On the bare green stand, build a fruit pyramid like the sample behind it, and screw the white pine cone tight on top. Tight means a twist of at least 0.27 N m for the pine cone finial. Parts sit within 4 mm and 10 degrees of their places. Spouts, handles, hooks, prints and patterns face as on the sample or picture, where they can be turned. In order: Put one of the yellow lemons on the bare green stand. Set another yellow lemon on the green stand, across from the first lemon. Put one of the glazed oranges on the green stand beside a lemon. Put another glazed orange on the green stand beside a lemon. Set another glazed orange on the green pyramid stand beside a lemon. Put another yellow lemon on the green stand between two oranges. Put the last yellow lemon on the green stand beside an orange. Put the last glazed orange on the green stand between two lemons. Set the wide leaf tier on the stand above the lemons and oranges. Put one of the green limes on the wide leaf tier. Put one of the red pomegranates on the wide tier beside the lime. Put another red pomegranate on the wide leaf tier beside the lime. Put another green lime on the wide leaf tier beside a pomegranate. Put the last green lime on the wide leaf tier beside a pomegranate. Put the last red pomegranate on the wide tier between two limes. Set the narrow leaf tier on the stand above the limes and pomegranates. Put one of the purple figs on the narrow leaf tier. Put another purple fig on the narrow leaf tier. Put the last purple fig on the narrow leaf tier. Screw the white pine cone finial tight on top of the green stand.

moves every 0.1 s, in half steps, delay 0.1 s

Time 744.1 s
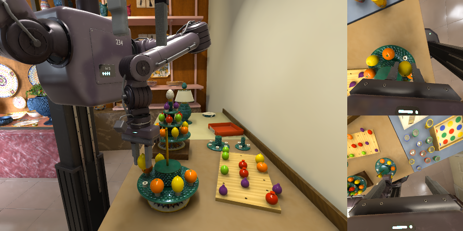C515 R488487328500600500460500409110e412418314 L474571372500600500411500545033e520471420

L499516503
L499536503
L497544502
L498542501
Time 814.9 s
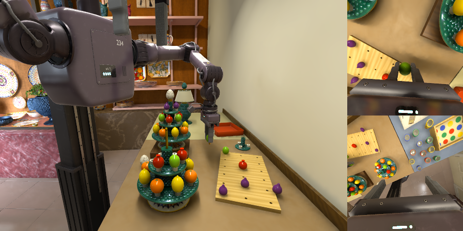C515 R488487329500600500460500409110e412418314 L536576434501600500486500599030e521475498

L409448462501516502500
L409450455501516502500
L410456449498518501500e523474446
L412462444498518501500e526468428
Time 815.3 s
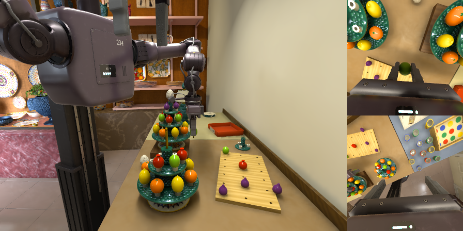C515 R488487329500600500460500409110e412418314 L516565425501600500500500600030e523471494

L413466438501518502500e526456402
L418474431501518502500e522456388
L421478424500518500500
L425484419500516500500
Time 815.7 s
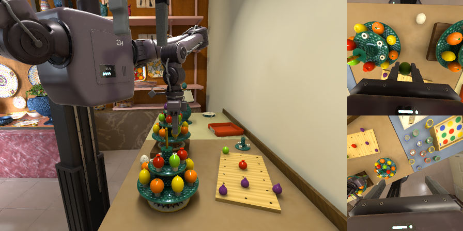C515 R488487329500600500460500409110e412418314 L498558410500600500513499599030e529462473

L430488416498516501500e495492377
L437492412498518501500e478472380
L446496411498518501500e467472389
L458498427498514501500
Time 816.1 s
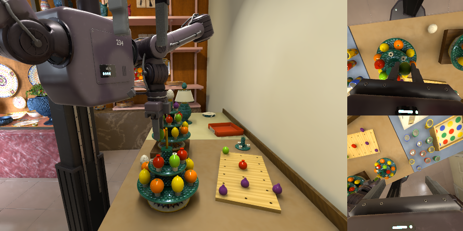C515 R488487329500600500460500409110e412418314 L484556391500600501526499596030e527457445

L473498448498510501500
L487498475500506500500
hold
hold
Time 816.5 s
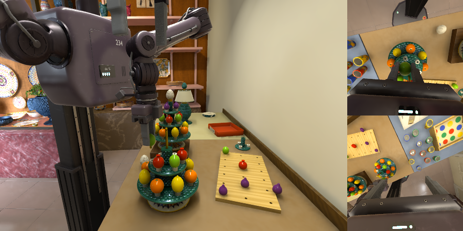C515 R488487328500600500460500409110e412418314 L478556381500600501533499595030e522456431

hold
hold
hold
L499500503
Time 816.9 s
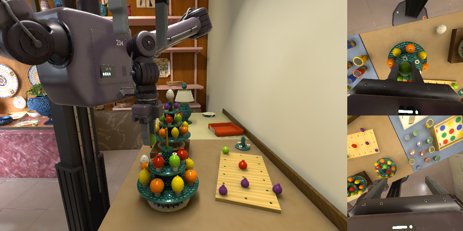C515 R488487329500600500460500409110e412418314 L479556381500600501532499595030e522456431

L500500504
hold
L500498504
hold
